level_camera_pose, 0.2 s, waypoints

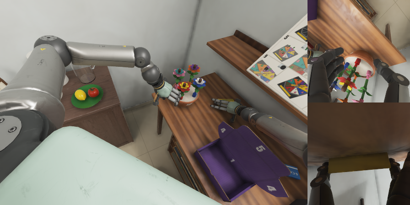R 508 725 513, 3 64 77, -100 -3 6, 126, tips 0 -76 145, 23 103 129, 0 74 147, -23 103 129. L 91 566 429, 44 89 9, -79 34 51, 69, tips 0 44 145, 23 -42 146, 0 -42 147, -23 -42 147. Base. Camera 1502, 0 81 58, 100 0 0
R627681378503564577400497506126t500500500i500500500m500500500r500500500 L523642357544589509421534551069t500500500i500500500m500500500r500500500 B500500500

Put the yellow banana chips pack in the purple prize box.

hold
